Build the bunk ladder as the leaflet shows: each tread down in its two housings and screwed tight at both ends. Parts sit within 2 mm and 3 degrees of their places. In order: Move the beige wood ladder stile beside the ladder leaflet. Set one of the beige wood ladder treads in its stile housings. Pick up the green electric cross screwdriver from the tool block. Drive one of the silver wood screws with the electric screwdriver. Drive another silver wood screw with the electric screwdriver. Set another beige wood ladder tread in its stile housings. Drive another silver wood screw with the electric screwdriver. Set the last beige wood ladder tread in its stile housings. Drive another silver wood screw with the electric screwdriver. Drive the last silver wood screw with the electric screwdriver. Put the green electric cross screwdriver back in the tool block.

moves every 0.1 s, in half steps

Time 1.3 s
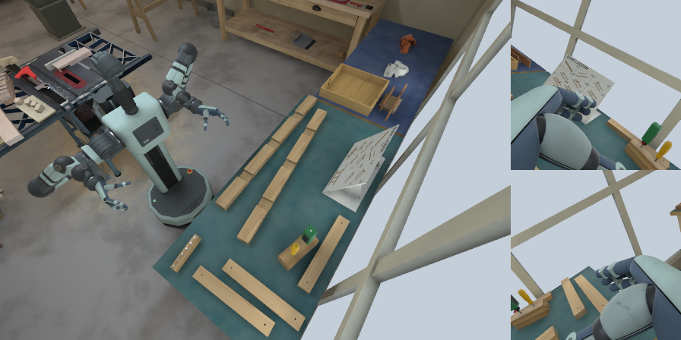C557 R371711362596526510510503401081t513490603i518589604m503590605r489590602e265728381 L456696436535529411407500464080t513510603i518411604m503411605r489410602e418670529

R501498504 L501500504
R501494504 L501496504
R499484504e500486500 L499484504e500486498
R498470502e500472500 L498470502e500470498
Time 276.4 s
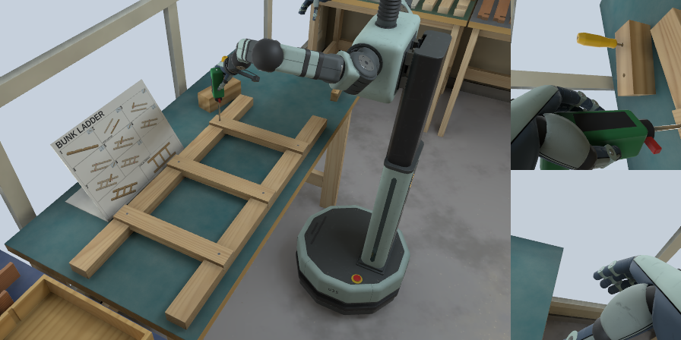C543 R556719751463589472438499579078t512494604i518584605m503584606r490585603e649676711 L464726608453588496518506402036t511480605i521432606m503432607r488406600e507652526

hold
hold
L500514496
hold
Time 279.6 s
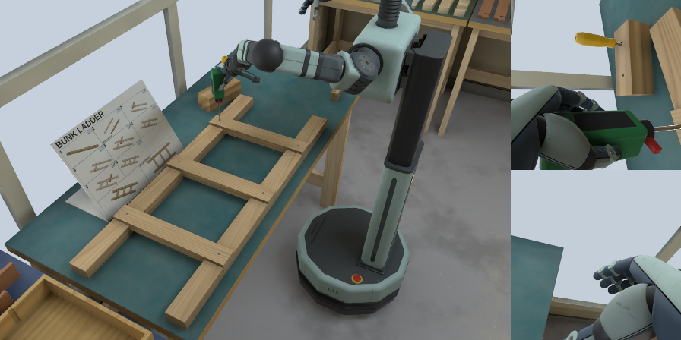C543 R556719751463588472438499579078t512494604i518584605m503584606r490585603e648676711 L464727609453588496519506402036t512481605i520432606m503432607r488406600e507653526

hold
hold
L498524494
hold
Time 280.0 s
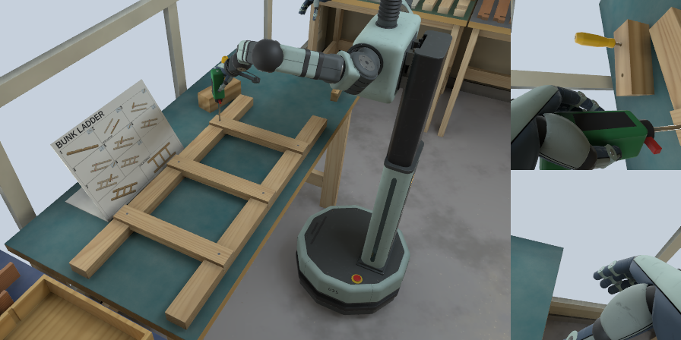C543 R556719751463588472438499579078t512494604i518584605m503584606r490585603e648676711 L464727609453588496519506402036t512481605i520432606m503432607r488406600e507653526

hold
hold
hold
hold
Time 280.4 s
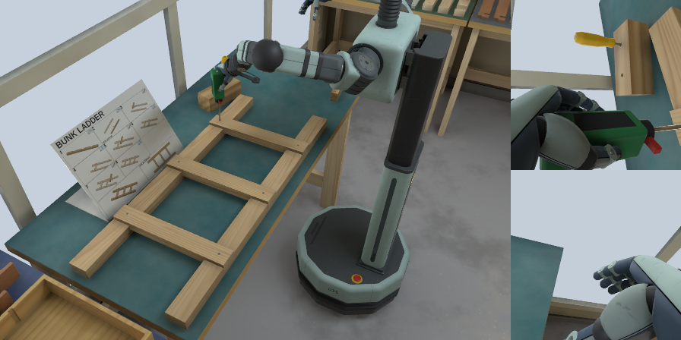C543 R556719751463588472438499579078t512494604i518584605m503584606r490585603e648676711 L464727609453588496519506402036t512481605i520432606m503433607r488406600e507653527

L500522494
hold
L500522494
hold
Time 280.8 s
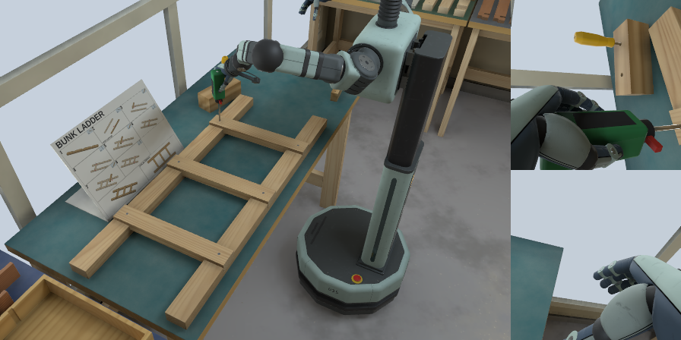C543 R556719751463588472438499579078t512494604i518584605m503584606r490585603e648676711 L465727608453588496519506402036t514481605i520431606m502433607r488406600e507653527

hold
hold
L498524496
hold
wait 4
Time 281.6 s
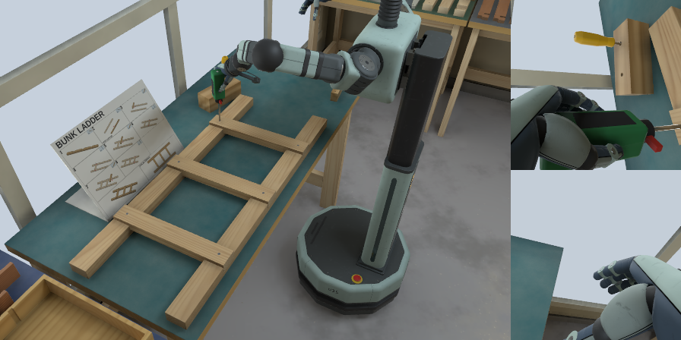C543 R556719751463588472438499579078t512494604i518584605m503584606r490585603e648676711 L465727609453588495520505402036t514481605i520431606m502433607r488406600e507653527

L500526494
hold
hold
hold
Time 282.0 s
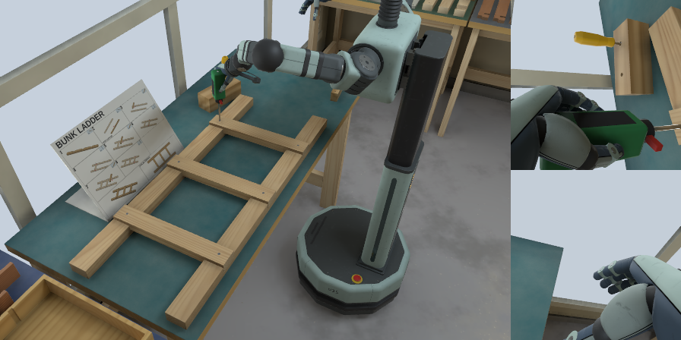C543 R556719751463588472438499579078t512494604i518584605m503584606r490585603e648676711 L465727608453588495520506402036t515481605i520431606m502433607r488406600e507653527

hold
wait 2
L498528496
hold
hold
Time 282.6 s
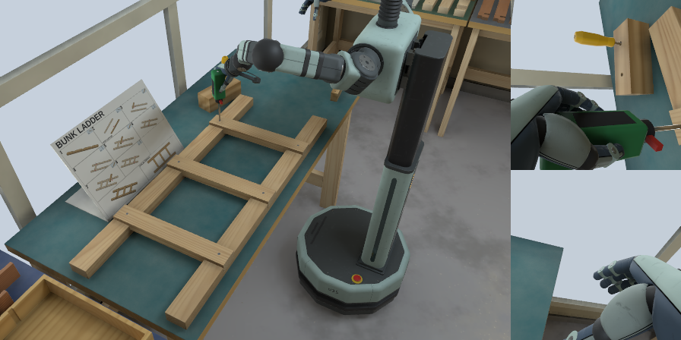C543 R556719750463588472438499579078t512494604i518584605m503584606r490585603e648676711 L465727608453588495520506402036t515481605i520431606m502434607r488406600e507653527

hold
hold
hold
hold
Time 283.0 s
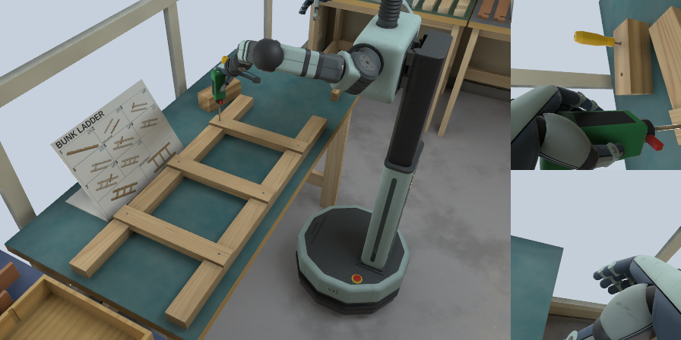C543 R557719750463588472438499579078t512494604i518584605m503584606r490585603e648676711 L465727608453588495520505402036t516481605i519431606m502434607r488406600e507653527

hold
hold
hold
L498530496
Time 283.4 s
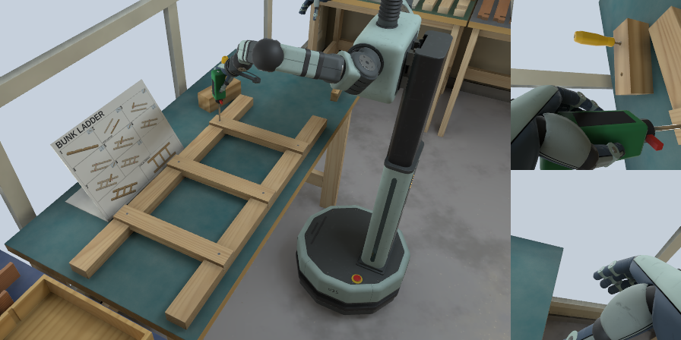C543 R557719750463588472438499579078t512494604i518584605m503584606r490585603e648676711 L465727608453588495520505402036t516481605i519431606m502434607r488406600e507653527

hold
hold
hold
hold
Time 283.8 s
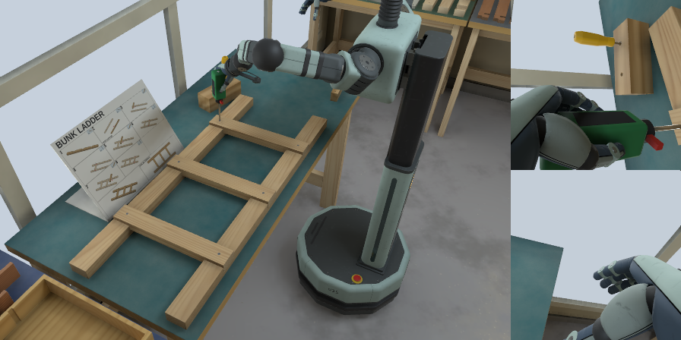C543 R557719750463588472438499579078t512494604i518584605m503584606r490585603e648676711 L465727608453588495520505402036t516481605i519431606m502434607r488406600e507653527

L500492496500502500500e502502490
L502456502500500500500
L494438530504496502500t502462483
L492438556504492502500t502462483m500515497
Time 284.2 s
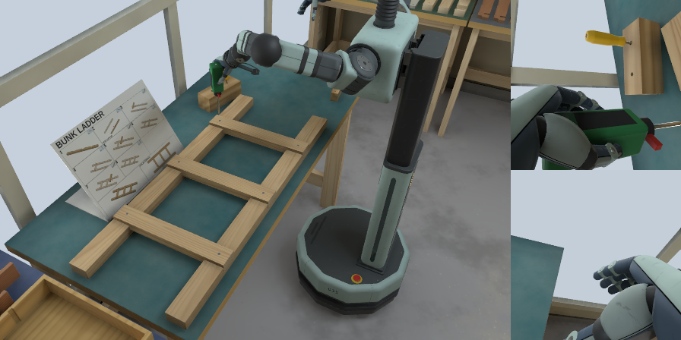C543 R555719751463589472438500579078t512494604i518584605m503584606r490585603e649676711 L463721611453588494522505403036t514480605i521431606m503432607r488407601e508649528

L489454578502488502500t501462483
L483466594500484500500
L479478602500482500500t500462482
L475486602500482500500t500461482m501515496
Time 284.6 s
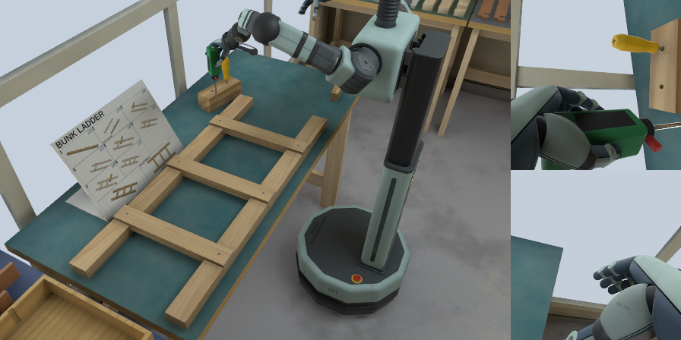C543 R556719751463589472438499579078t512494604i518584605m503584606r490585603e649676711 L459714632454588488534505406036t512480605i521431606m503432607r488407601e507645550

L475492600502482500500
L477498596502484500500
L483516582502486500500
L490528562502488502500
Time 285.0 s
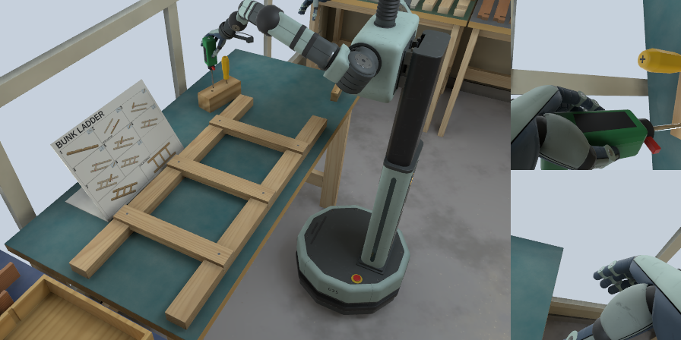C543 R556719751463589472438499579078t512494604i518584605m503584606r490585603e649677711 L454716652457589483545505411036t510480605i521431606m503431607r488407601e511649575

L494524532500494502500t506462483
hold
hold
hold
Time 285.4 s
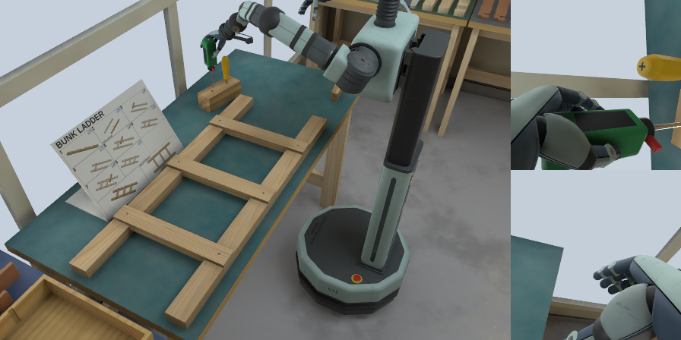C543 R556719751463589472438499579078t512494604i518584605m503584606r490585603e649677711 L454718654457588482546505411036t512480605i521431606m503432607r488407601e512653581

Lt503462482
Lt502461482
hold
L500500498
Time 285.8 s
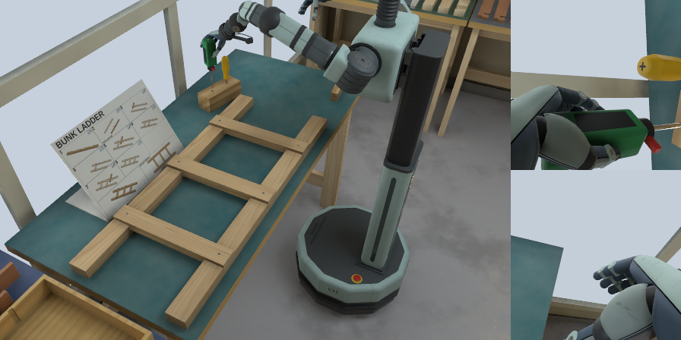C543 R556719751463589472438499579078t512494604i518584605m503584606r490585603e649676711 L454718654456588482546505411036t511480605i521431606m503432607r488407601e512653581

hold
hold
hold
hold
L502500496e496514502
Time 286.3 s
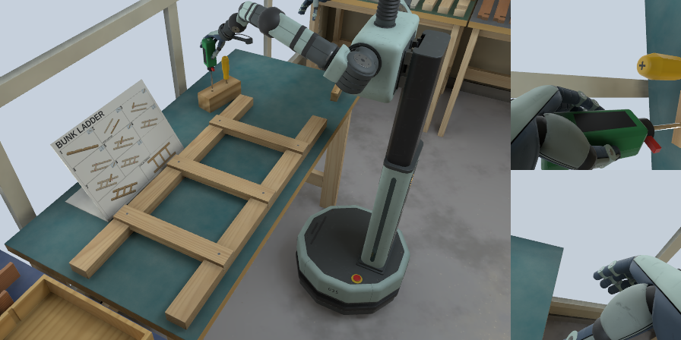C543 R556719751463589472438499579078t512494604i518584605m503584606r490585603e649677711 L453718654456588482546505411036t511480605i521431606m503432607r488407601e512654581

L502506494e494516502
L502512492e496514504
L502512494e500508508
L504514496e500510510
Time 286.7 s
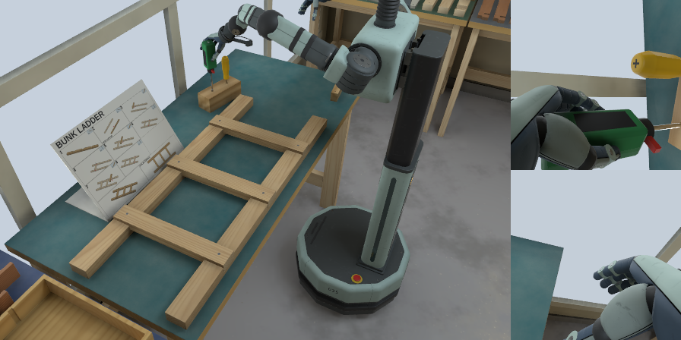C543 R556719751463589472438499579078t512494604i518584605m503584606r490585603e649677711 L453721654457588482546505411036t511480605i521431606m503432607r488407601e511656580

L504510498500500500500e500512508
L504506498
hold
hold
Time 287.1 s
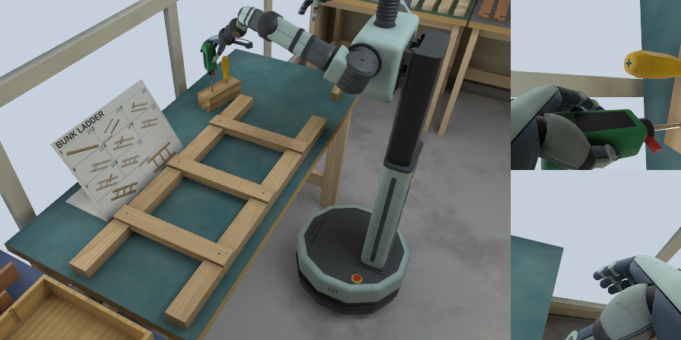C543 R556719751463589472438499579078t512494604i518584605m503584606r490585603e649677711 L453723654457588482546505411036t511480605i521431606m503432607r488407601e511657581

hold
hold
hold
L502496494
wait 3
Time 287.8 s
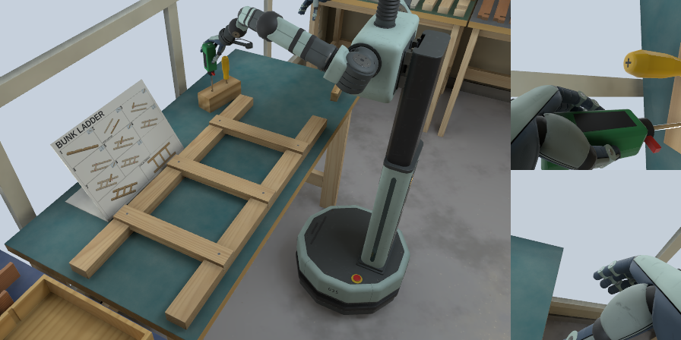C543 R556719751463589472438499579078t512494604i518584605m503584606r490585603e649677711 L453723654457588482546505411036t511480605i521431606m503431607r488407601e511657580

L504518498500486500500
L502542502500474500500
L502556504500468500500
L502550502500472500500
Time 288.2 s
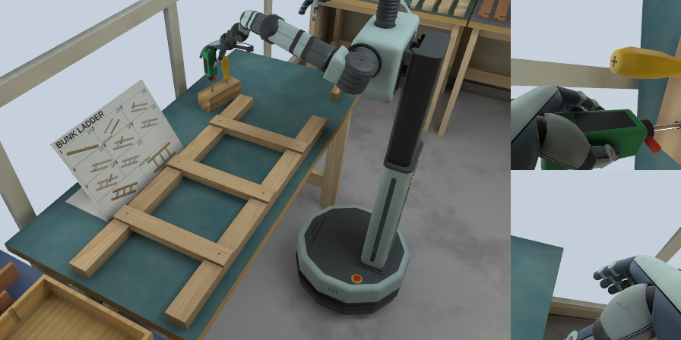C543 R556719751463589472438499579078t512494604i518584605m503584606r490585603e649677711 L453731654460588476559505419036t511480605i521431606m503431607r488407601e513663587

L504536500500482500500
L504524496
L504510494
hold
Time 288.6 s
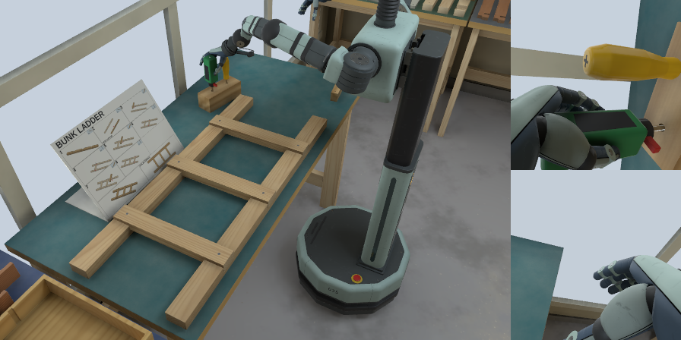C543 R556719751463589472438499579078t512494604i518584605m503584606r490585603e649677711 L453737655462588473565505424036t511480605i521431606m503431607r488407601e515668591

hold
hold
Lt502500499i501492500m500487500r501511502
Lt506527500i500490500m500482500
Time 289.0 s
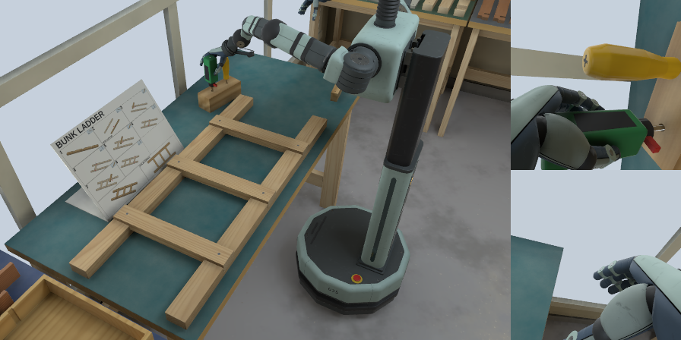C543 R556719751463589472438499579078t512494604i518584605m503584606r490585603e649677711 L454737654462588473565505424041t512481605i521428606m503427607r489412602e515668591

L502498496t510535497i500488499m500482499
Lt508534494i500491499m500486498r501504501
Lt498516495i501496500m500498500r501503500
Lt493500500m500503501
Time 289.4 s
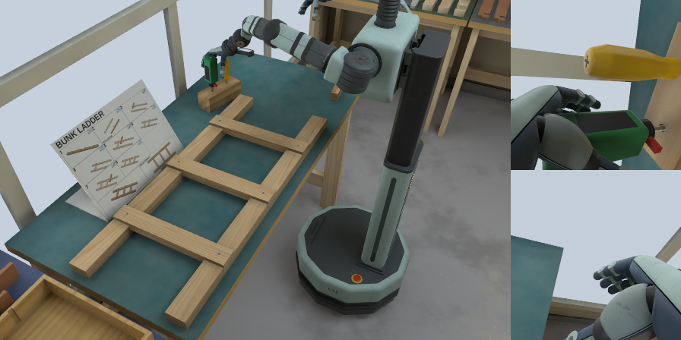C543 R556719751463589472438499579078t512494604i518584605m503584606r490585603e649677711 L454737655462588473565505424080t517516601i522417606m503412606r490419603e515668591

Lt493493502i501499500m500506501
Lt496493502
L502500496t498495501
hold
hold
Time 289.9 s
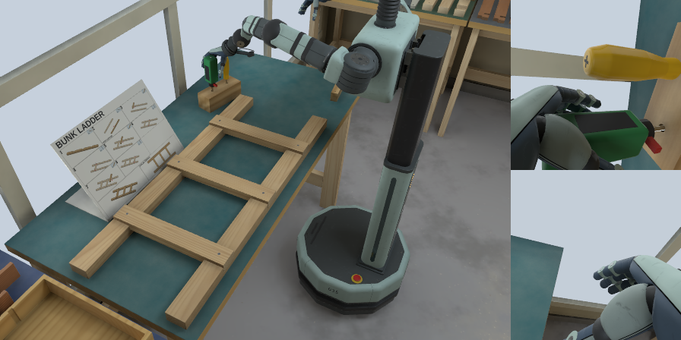C543 R556719751463589472438499579078t512494604i518584605m503584606r490585603e649677711 L454737655462588473565505424078t511507604i523417606m503417607r490419602e515668591

L502466496
L502430496
L500408496i499500500
L502410494t501499501i497500500m500500499
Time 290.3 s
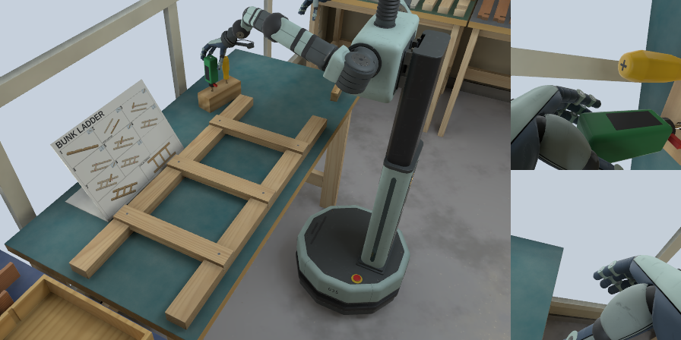C543 R556719751463589472438499579078t512494604i518584605m503584606r490585603e649677711 L453725655462588473565505424078t511507604i522417606m503417607r490420602e516661590

L502408494i496500500
L506408492m500499499
L528428474m500499499e500454472
L550452450
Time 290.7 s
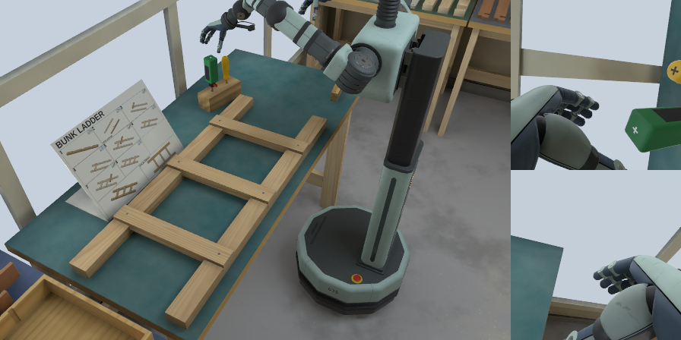C543 R556719751463589472438499579078t512494604i518584605m503584606r490585603e649677711 L456708653462589473565505424077t512506604i519416606m503416606r490420602e518650587

L566472432i499499500
L570488430
L548496454
L518500482
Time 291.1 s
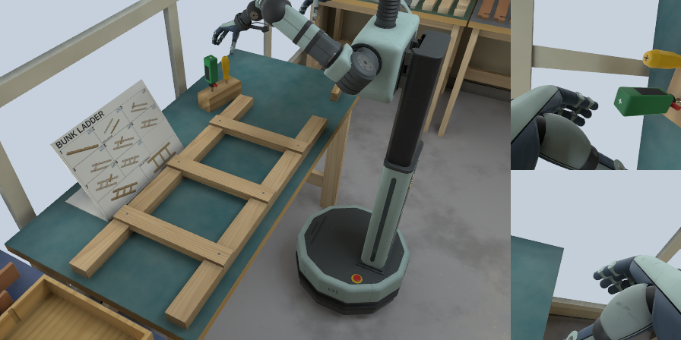C543 R556719750463589472438499579078t512494604i518584605m503584606r490585603e649677711 L468704641461588474565506424078t512506605i518415606m503416605r490420602e515641573

hold
L500502500
hold
hold
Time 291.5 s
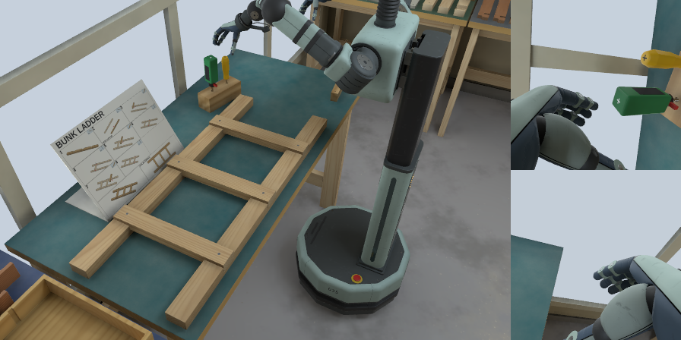C543 R556719751463589472438499579078t512494604i518584605m503584606r490585603e649677711 L468705641462588473565505424078t512506605i518415606m503416605r490420602e515641573

hold
hold
hold
hold
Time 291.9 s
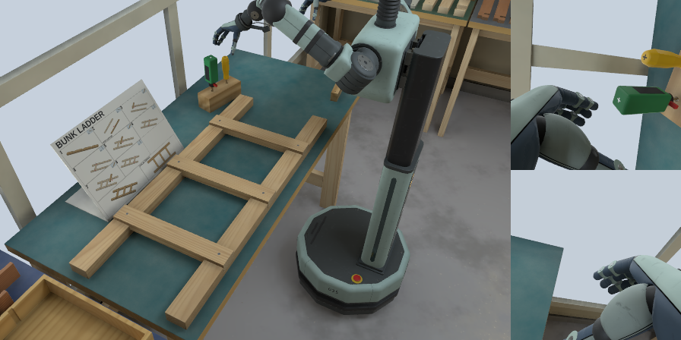C543 R556719751463589472438499579078t512494604i518584605m503584606r490585603e649677711 L469704641462589473565505424078t512506605i518415606m503416605r490420602e515641573

L502500496
hold
hold
hold
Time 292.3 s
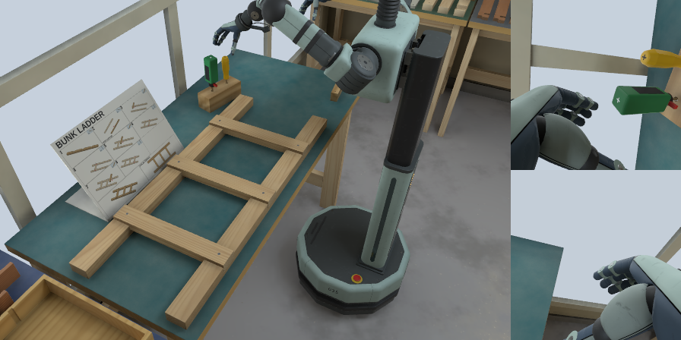C543 R556719751463589472438499579078t512494604i518584605m503584606r490585603e649677711 L469704641462589473565505424078t512506605i518415606m503416605r490420602e515641573

hold
hold
hold
hold
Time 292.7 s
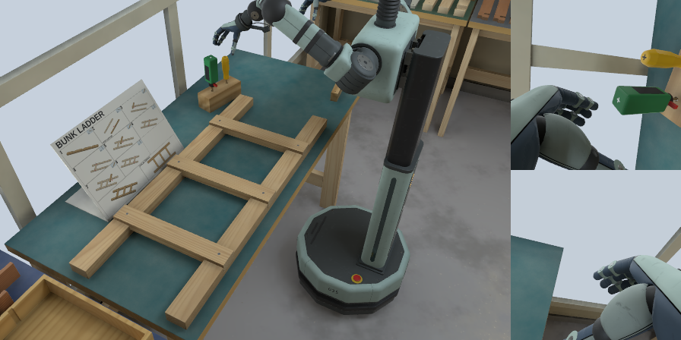C543 R556719751463589472438499579078t512494604i518584605m503584606r490585603e649677711 L469704641462589473565505424078t512506605i518415606m503416605r490420602e515641573

hold
hold
hold
hold
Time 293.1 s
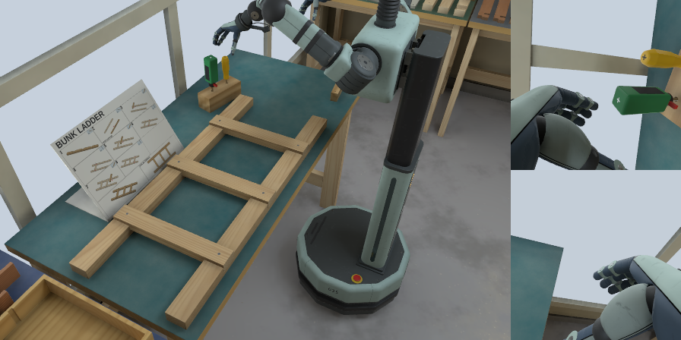C543 R556719751463589472438499579078t512494604i518584605m503584606r490585603e649677711 L469704641462589473565505424078t512506605i518415606m503416605r490420602e515641573

done
